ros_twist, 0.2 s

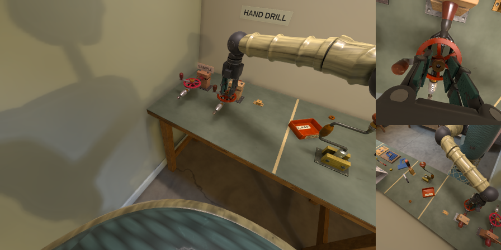R 829 178 909, 1 0 -100, -20 -98 0, 33. Base. Camera 121 37 1388, 60 32 -73, 47 -88 0

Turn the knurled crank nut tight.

twist: {linear: {x: 0.002, y: 0.000, z: 0.000}, angular: {x: 0.00, y: 0.00, z: 1.48}}
gripper: {position: 0.033}
cmd_vel: {linear: {x: 0.000, y: 0.000}, angular: {z: 0.00}}
